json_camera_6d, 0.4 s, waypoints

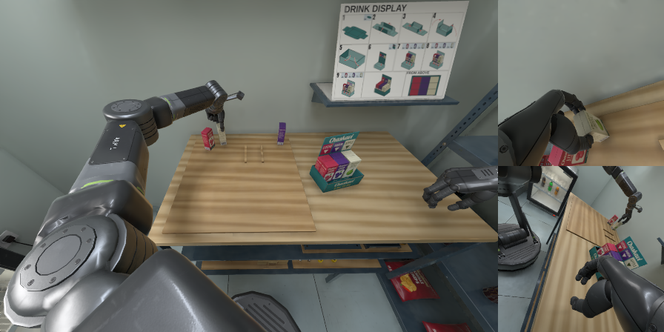R 540 108 463, 2 71 70, -94 -22 25, 31, tips 15 24 124, 24 70 126, 7 70 126, -10 40 66, -22 39 60. L -140 -199 821, 2 71 70, 31 67 -68, 46, tips 15 -16 125, 24 -76 126, 6 -77 125, -10 -41 66, -21 -39 60. Base. Head 35 43. Camera 545, -2 -71 -70
{"right": {"position": [0.540, 0.108, 0.463], "rotation": [-0.336, 0.665, -0.667, -0.942, -0.220, 0.255], "gripper": 0.031, "thumb": [0.015, 0.024, 0.124], "index": [0.024, 0.070, 0.126], "middle": [0.007, 0.070, 0.126], "ring": [-0.010, 0.040, 0.066], "little": [-0.022, 0.039, 0.060]}, "left": {"position": [-0.140, -0.199, 0.821], "rotation": [0.949, -0.233, 0.213, 0.315, 0.665, -0.677], "gripper": 0.046, "thumb": [0.015, -0.016, 0.125], "index": [0.024, -0.076, 0.126], "middle": [0.006, -0.077, 0.125], "ring": [-0.010, -0.041, 0.066], "little": [-0.021, -0.039, 0.060]}, "base": [0.000, 0.000, 0.000], "head": [0.602, 0.754]}

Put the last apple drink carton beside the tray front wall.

{"right": {"position": [0.540, 0.108, 0.463], "rotation": [-0.336, 0.665, -0.667, -0.942, -0.220, 0.255], "gripper": 0.031, "thumb": [0.015, 0.024, 0.124], "index": [0.023, 0.070, 0.126], "middle": [0.007, 0.070, 0.126], "ring": [-0.010, 0.040, 0.066], "little": [-0.021, 0.039, 0.059]}, "left": {"position": [-0.139, -0.200, 0.819], "rotation": [0.949, -0.232, 0.213, 0.315, 0.665, -0.677], "gripper": 0.029, "thumb": [0.016, -0.031, 0.122], "index": [0.023, -0.070, 0.125], "middle": [0.006, -0.069, 0.124], "ring": [-0.010, -0.041, 0.063], "little": [-0.021, -0.039, 0.057]}, "base": [0.000, 0.000, 0.000], "head": [0.602, 0.754]}
